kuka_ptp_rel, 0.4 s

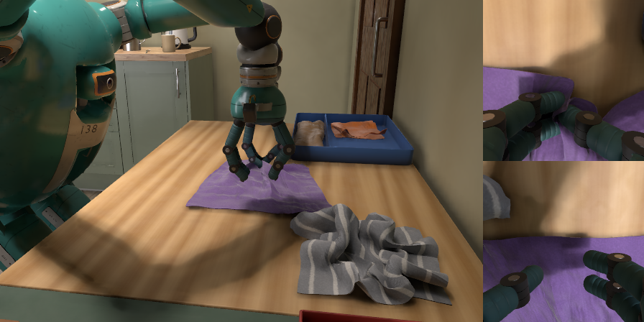R joints 136 63 -117 99 111 -63 -128, 537 -192 75, 1 0 -100, -100 -1 -1, 33, tips 0 -26 145, 12 24 147, -12 24 146. L joints 124 41 -102 91 101 -67 -110, 519 32 17, 0 0 -100, 100 -4 0, 0, tips 0 5 142, 12 -7 145, -12 -6 144. Torso joints 371. Base. Camera 626 -845 318, -17 93 -32, 98 18 -1

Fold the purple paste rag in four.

R: PTP_REL {A1 -2.92, A2 -1.80, A3 0.21, A4 -1.50, A5 -1.46, A6 1.98, A7 0.44}
R: GRIP(34.8)
L: PTP_REL {A1 0.02, A2 0.01, A3 0.00, A4 0.05, A5 -0.02, A6 0.00, A7 0.05}
